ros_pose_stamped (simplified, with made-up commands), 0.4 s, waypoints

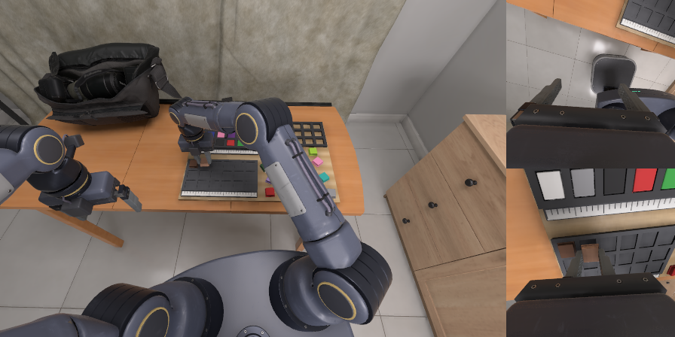R 541 89 57, -8 -6 -99, -19 -98 8, 29. L 288 278 252, 0 0 -100, 0 -100 0, 110. Base. Camera 42 -10 717, 54 -10 -83, -17 -99 0
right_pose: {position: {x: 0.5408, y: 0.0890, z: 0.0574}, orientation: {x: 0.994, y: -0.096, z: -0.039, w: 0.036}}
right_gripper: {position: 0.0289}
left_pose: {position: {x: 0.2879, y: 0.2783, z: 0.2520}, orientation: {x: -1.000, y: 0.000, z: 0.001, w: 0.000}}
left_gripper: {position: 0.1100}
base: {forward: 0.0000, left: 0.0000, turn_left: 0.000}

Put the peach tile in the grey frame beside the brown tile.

right_pose: {position: {x: 0.5429, y: 0.0897, z: 0.0571}, orientation: {x: 0.994, y: -0.097, z: -0.037, w: 0.034}}
right_gripper: {position: 0.0000}
left_pose: {position: {x: 0.2879, y: 0.2781, z: 0.2520}, orientation: {x: -1.000, y: 0.000, z: 0.001, w: 0.000}}
